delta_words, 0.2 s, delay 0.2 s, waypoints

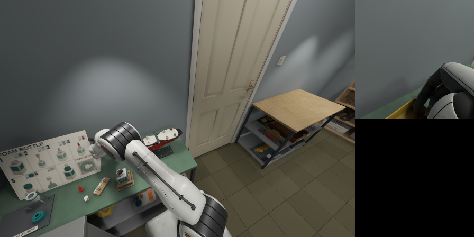R -446 811 618, -23 94 27, 54 -10 83, 7, tips 24 46 155, 25 87 157, 9 61 103, -14 55 91, -31 57 82. Base. Camera 835, 0 65 76, 100 0 0

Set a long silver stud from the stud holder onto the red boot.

R left 1 up 24 near 10 close 1t500501500i500500500m500501501r499501503l501500501 B500500500
